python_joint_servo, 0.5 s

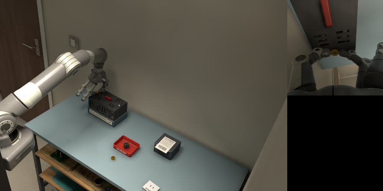R joints 25 64 36 60 -56 81 -169, 757 -89 138, -5 3 -100, -89 45 5, 22, tips 0 -24 158, 30 124 157, 0 21 160, -30 124 157. Torso joints 874. Base. Camera -629 -861 1272, 77 25 -58, 37 -93 9
arm.servo_j([0.432, 1.109, 0.623, 1.040, -0.978, 1.418, -2.942])
arm.gripper.move(0.022)
arm.move_thumb(0.000, -0.024, 0.158)
arm.move_index(0.030, 0.124, 0.157)
arm.move_middle(0.000, 0.021, 0.160)
arm.move_ring(-0.030, 0.124, 0.157)
torso.move(0.874)
base.move(0.000, 0.000, 0.000)

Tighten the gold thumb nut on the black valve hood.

arm.servo_j([0.432, 1.108, 0.620, 1.042, -0.972, 1.415, -2.912])
arm.gripper.move(0.002)
arm.move_thumb(0.000, -0.018, 0.155)
arm.move_index(0.030, 0.116, 0.164)
arm.move_middle(0.000, 0.009, 0.155)
arm.move_ring(-0.030, 0.116, 0.164)
